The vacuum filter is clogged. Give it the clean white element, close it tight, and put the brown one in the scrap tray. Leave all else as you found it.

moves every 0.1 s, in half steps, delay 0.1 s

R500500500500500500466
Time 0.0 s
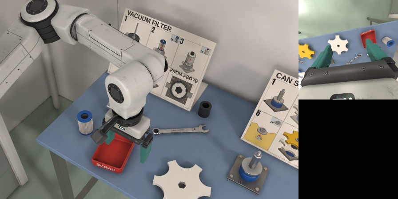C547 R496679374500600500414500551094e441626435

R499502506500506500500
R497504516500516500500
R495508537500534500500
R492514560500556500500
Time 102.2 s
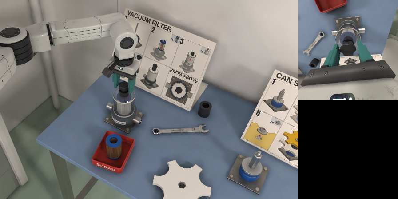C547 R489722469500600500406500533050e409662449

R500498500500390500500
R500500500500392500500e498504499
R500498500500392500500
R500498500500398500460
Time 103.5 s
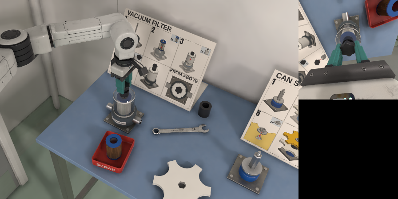C547 R489722469500600500449500414036e409663449

R501500498500592500500e502492501
R501500498500612500500
R500500500500612500500
R500500500500612500500e497492501
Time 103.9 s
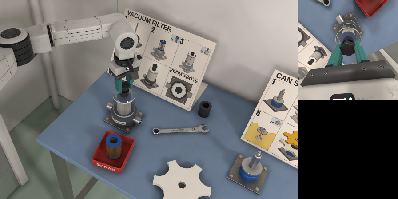C547 R489722469500600500413500451036e409662449

R500500500500612500500
R499500497500614500500
R499500497500614500500e500498500
R499500497500614500500
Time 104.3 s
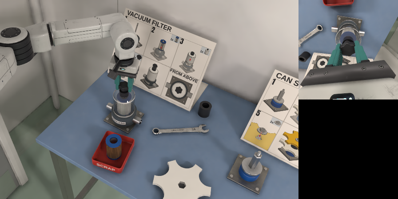C547 R490722469500600500405500530036e409662449

R498500499500612500500e502496501
R498500499500612500500
R498500499500612500500e497492501
R498500499500614500500
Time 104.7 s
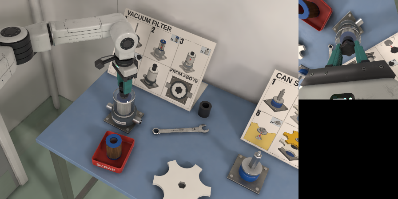C547 R490722469500600500458500591036e409661449

R498500499500614500500
R498500499500612500500e502496501
R498500499500612500500
R498500499500614500500
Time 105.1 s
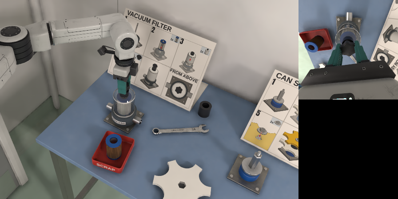C547 R490722469500600500538500593036e409660449

R498500499502610501500e502496501
R497500501502594501500
R499500502500574500500
R499500502500552500500
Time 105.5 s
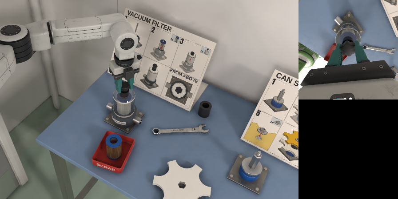C547 R490722469500600500592500540036e409660449

R499500502500534500500
R499500502500524500500
R499500502500522500500
Re502492501
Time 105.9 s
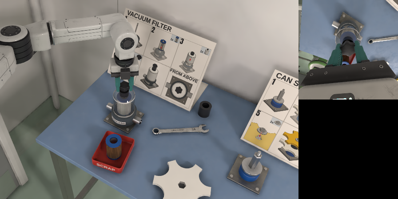C547 R490722469500600499599500514036e409660449

R499500502502508501500
hold
hold
R500500500500502500514
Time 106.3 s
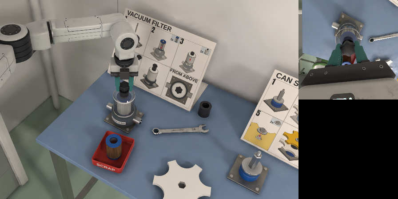C547 R490722469500600500600500508036e409659450

hold
hold
hold
hold
hold
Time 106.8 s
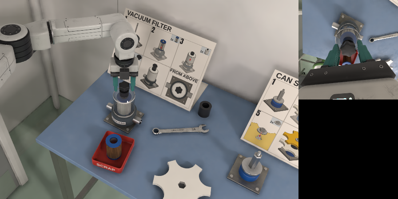C547 R489722469500600500600500507050e409659450

R500492500500500500520
R500480500
R498458499
R497432497
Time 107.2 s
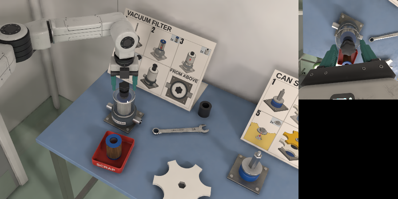C547 R490720469500600500600500507067e409658450

R491410490500500500524
R480396476e473440502
R468402462
R461420455
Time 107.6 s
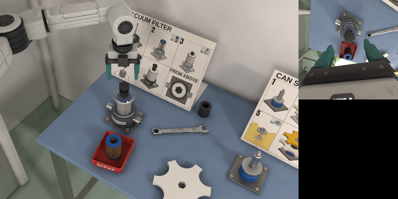C547 R488703467500600500600500507087e406649450

R464444456
R474464469500500500500
R486480483
R494492493
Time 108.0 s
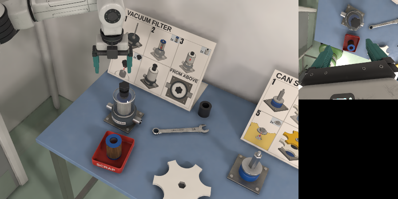C547 R480690458501600500600499507094e399643450

hold
hold
hold
hold
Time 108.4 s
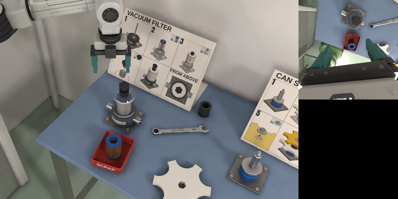C547 R480689457500600500600500507094e398642450

hold
hold
hold
hold
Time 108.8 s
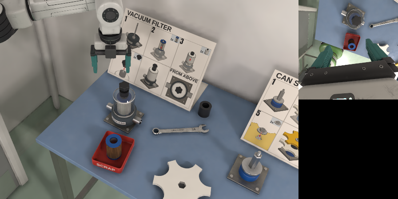C547 R480689457500600500600500507094e398642450

hold
